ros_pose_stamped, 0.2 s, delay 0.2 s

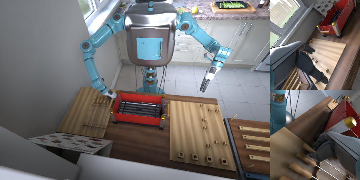R 458 -275 33, -2 -23 -97, 7 97 -23, 10, tips 15 34 124, 21 58 125, 4 59 125. L 382 401 218, 0 0 -100, -91 42 0, 96, tips 15 13 123, 21 -104 125, 4 -106 125. Base. Camera 1058 88 921, -63 -16 -76, -16 98 -8
right_pose: {position: {x: 0.4580, y: -0.2749, z: 0.0326}, orientation: {x: -0.034, y: -0.993, z: 0.114, w: 0.005}}
right_gripper: {position: 0.0101}
right_thumb: {thumb_x: 0.0152, thumb_y: 0.0336, thumb_z: 0.1240}
right_index: {index_x: 0.0206, index_y: 0.0580, index_z: 0.1253}
right_middle: {middle_x: 0.0041, middle_y: 0.0595, middle_z: 0.1253}
left_pose: {position: {x: 0.3820, y: 0.4013, z: 0.2177}, orientation: {x: -0.539, y: 0.842, z: 0.000, w: 0.001}}
left_gripper: {position: 0.0960}
left_thumb: {thumb_x: 0.0148, thumb_y: 0.0127, thumb_z: 0.1228}
left_index: {index_x: 0.0212, index_y: -0.1045, index_z: 0.1246}
left_middle: {middle_x: 0.0036, middle_y: -0.1063, middle_z: 0.1253}
base: {forward: 0.0000, left: 0.0000, turn_left: 0.000}

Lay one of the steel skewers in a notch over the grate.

right_pose: {position: {x: 0.4584, y: -0.2811, z: 0.0876}, orientation: {x: -0.034, y: -0.993, z: 0.114, w: 0.005}}
right_gripper: {position: 0.0000}
right_thumb: {thumb_x: 0.0174, thumb_y: 0.0558, thumb_z: 0.1159}
right_index: {index_x: 0.0199, index_y: 0.0437, index_z: 0.1198}
right_middle: {middle_x: 0.0044, middle_y: 0.0516, middle_z: 0.1221}
left_pose: {position: {x: 0.3821, y: 0.4014, z: 0.2180}, orientation: {x: -0.539, y: 0.842, z: 0.000, w: 0.001}}
left_thumb: {thumb_x: 0.0148, thumb_y: 0.0129, thumb_z: 0.1231}
left_index: {index_x: 0.0218, index_y: -0.1064, index_z: 0.1237}
left_middle: {middle_x: 0.0044, middle_y: -0.1064, middle_z: 0.1245}
base: {forward: 0.0000, left: -0.0001, turn_left: 0.000}
